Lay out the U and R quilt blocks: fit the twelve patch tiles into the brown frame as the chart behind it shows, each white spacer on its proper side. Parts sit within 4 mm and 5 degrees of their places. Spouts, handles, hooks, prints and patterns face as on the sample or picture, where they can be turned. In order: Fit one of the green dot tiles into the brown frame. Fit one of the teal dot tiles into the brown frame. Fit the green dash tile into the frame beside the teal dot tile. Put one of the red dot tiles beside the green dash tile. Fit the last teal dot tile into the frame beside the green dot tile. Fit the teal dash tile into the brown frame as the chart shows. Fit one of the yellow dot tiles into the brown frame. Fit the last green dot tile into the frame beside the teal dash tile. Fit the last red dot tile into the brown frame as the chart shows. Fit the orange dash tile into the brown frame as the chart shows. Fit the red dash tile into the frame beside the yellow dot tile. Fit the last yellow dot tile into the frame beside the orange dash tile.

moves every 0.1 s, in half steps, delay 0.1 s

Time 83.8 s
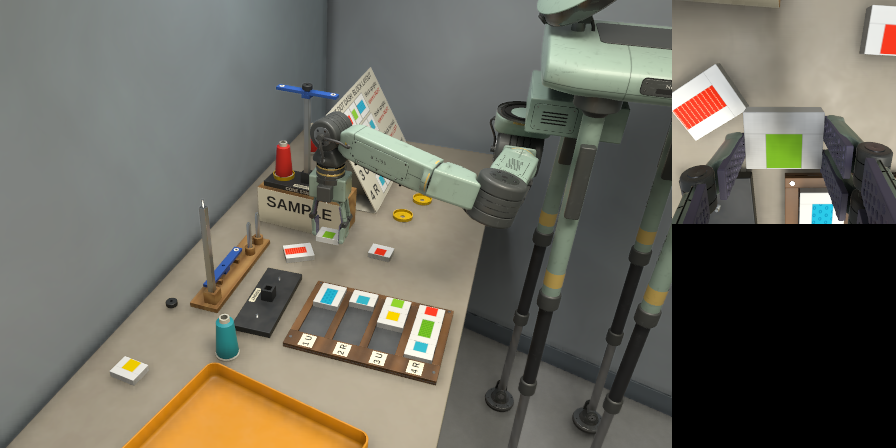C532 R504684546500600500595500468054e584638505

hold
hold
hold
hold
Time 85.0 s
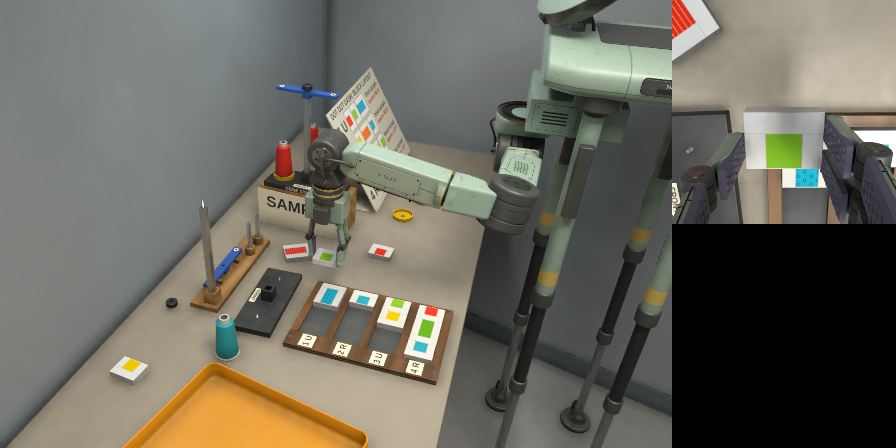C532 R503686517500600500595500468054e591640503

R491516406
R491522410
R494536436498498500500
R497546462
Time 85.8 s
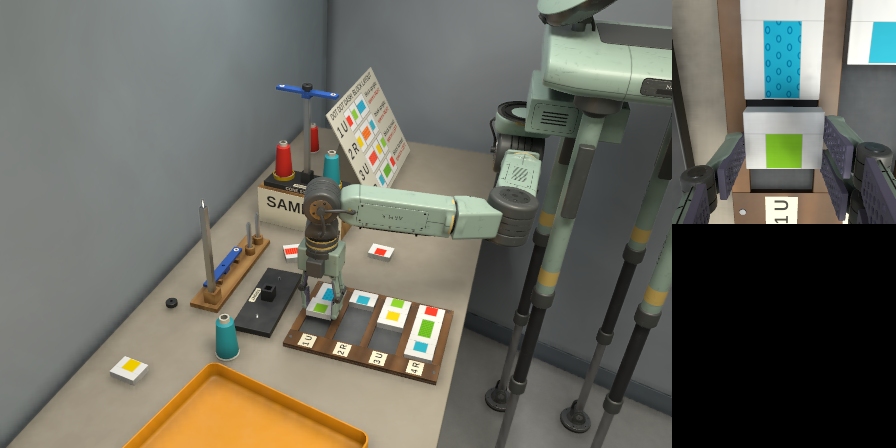C532 R501699497500600500595499469054e591646502

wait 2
R500500502
R498502502
R498504502500502500500
R500506502
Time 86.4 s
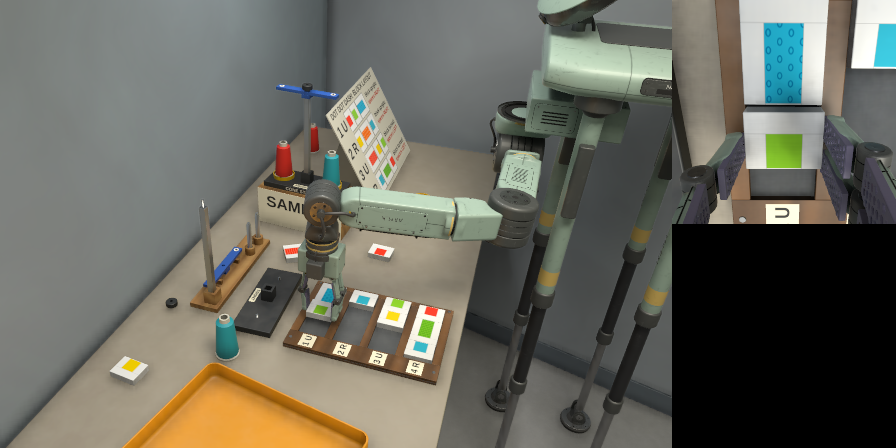C532 R501699497500600500595500469054e591646502

R502506502
R500506500
R500506500
R500506502500500500510
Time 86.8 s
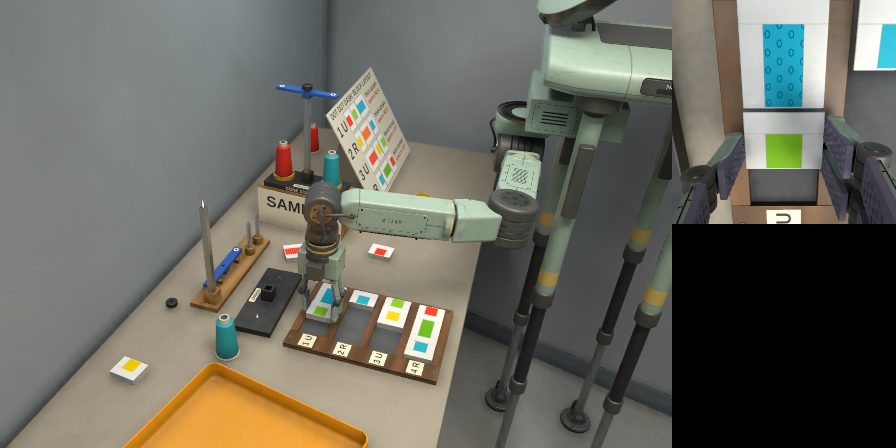C532 R501701497500600500595500468054e591647502

R500504502500500500506
R500500500
hold
hold
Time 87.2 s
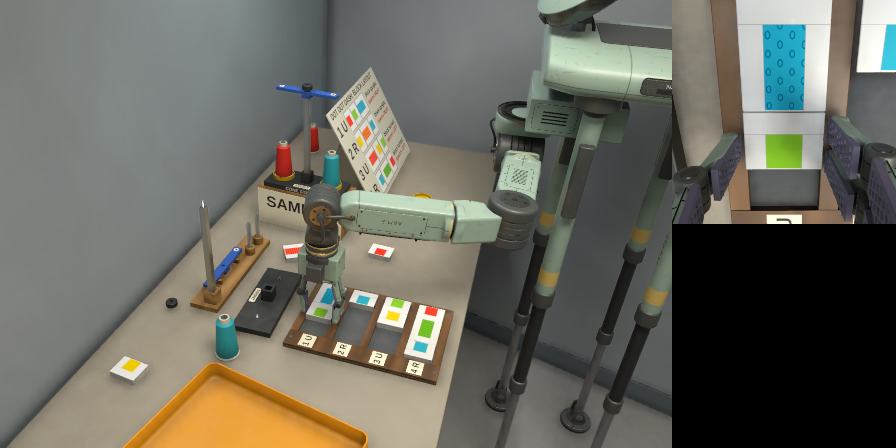C532 R501701498500600500595500468060e591647502

hold
R500476502
R504454508
R523450537
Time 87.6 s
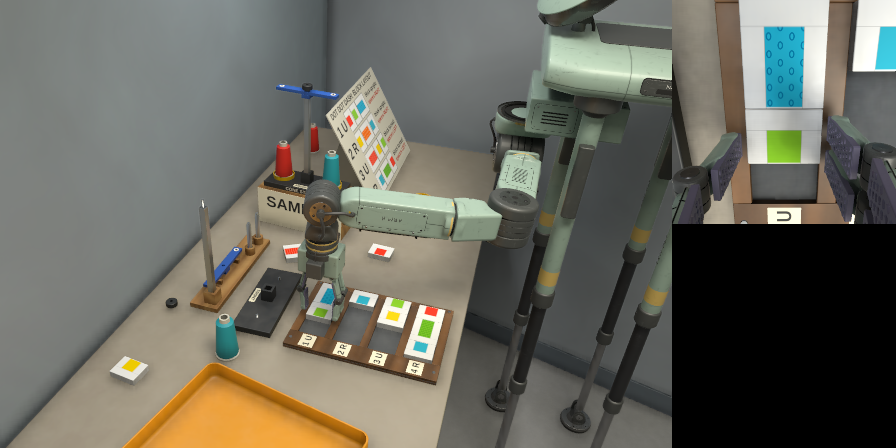C532 R502696498500600500595500468061e591645502

R540458569500502500512
R553468586
R557480592502502500500
R557486594502502500500
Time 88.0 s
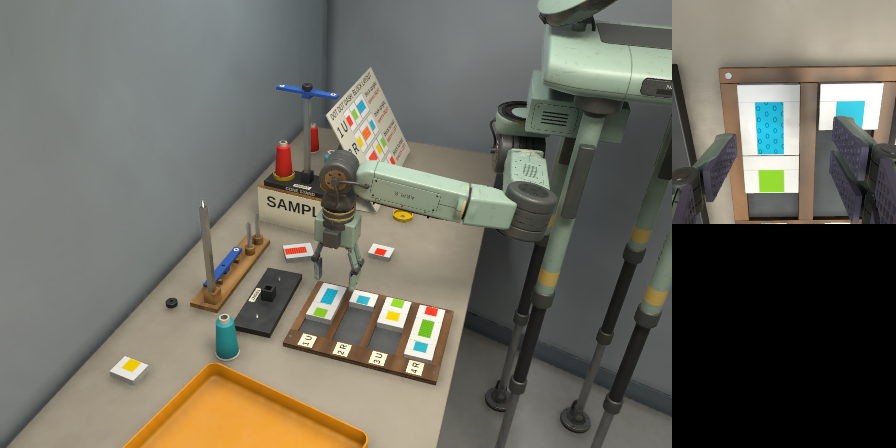C532 R512689515500600499594500467073e600641500

R555492594502502498500e526500495
R557496596502504498500e524504495
R557502596
R560506598502502500500
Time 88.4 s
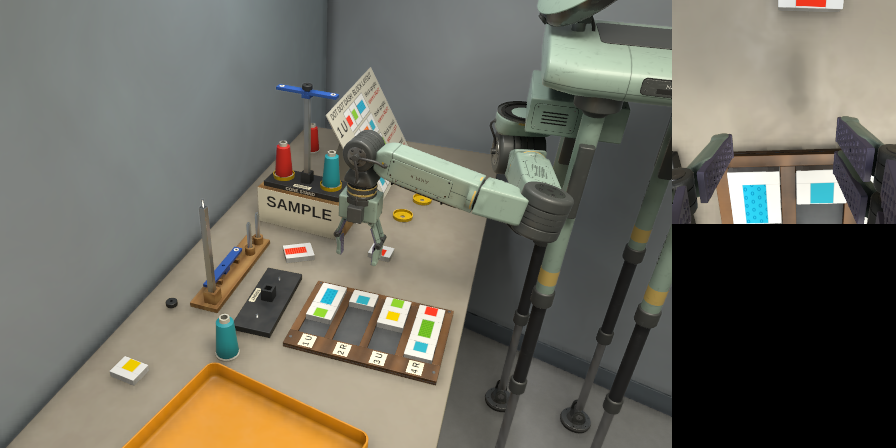C532 R524688536499600499594500465073e606641499

R557512594502502498500
R551520586502502498500
R543528573502502498500
R526536543
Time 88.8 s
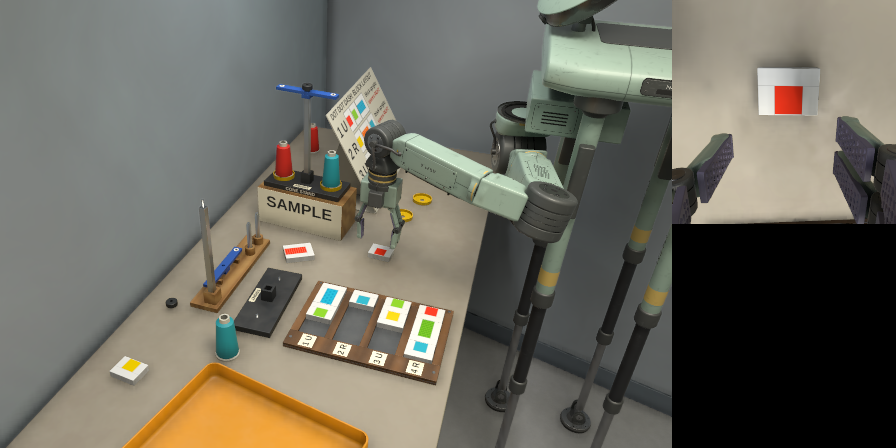C532 R535692554500600499593500464072e606641499

R508538514502502500500
R500526502
hold
R500500500
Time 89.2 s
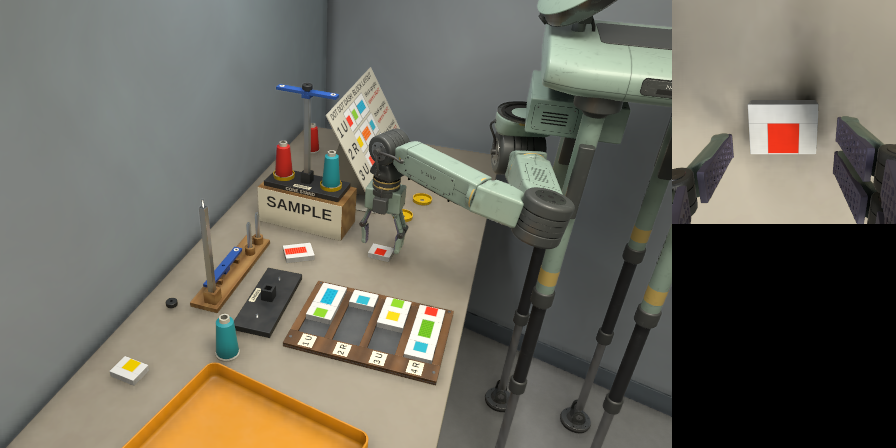C532 R536697556500600500593500463073e606644499

hold
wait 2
R500512500
R500526500500500500492
R500528500
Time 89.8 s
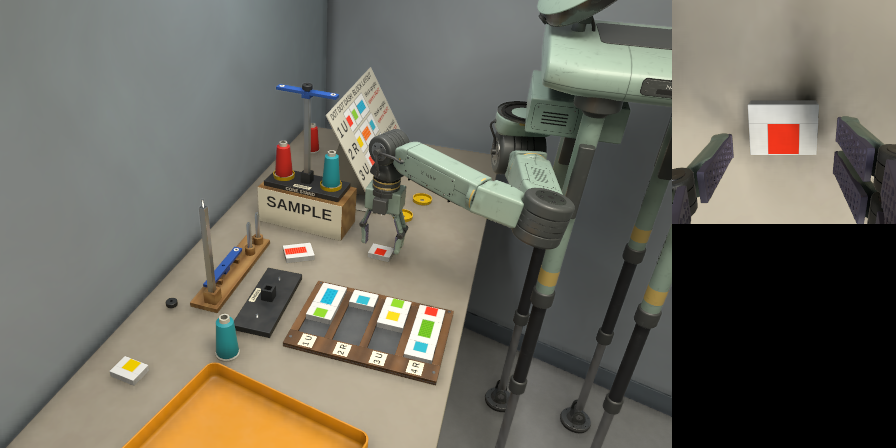C532 R537699556500600500593500463072e606645499

R500522502
R500510500
hold
hold
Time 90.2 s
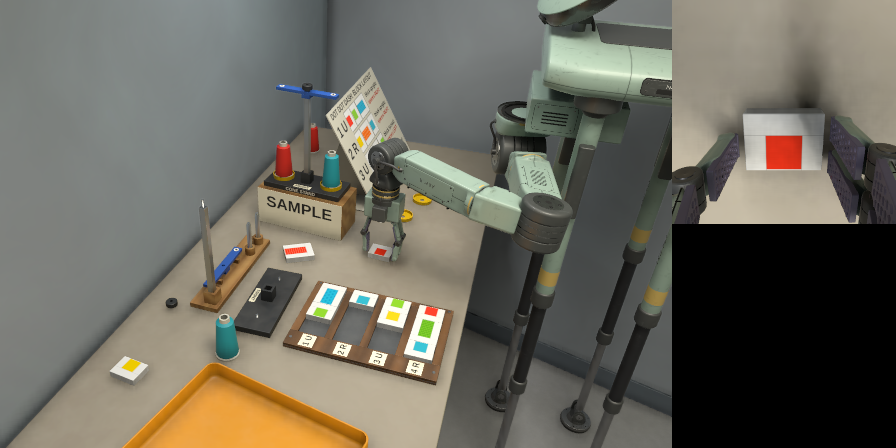C532 R537703556500600500593500463065e606647498

R500500500500500500460
R500500500500500500460
R500500500500500500460
R500500500500500500460
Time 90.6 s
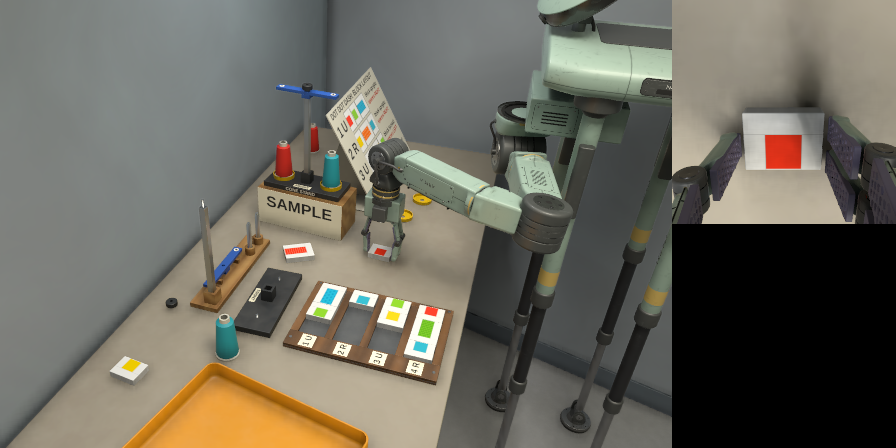C532 R537703556500600500593500463055e606647498

R500500500500500500460
R500500500500500500490
R500496500500500500490
R500480500500500500490
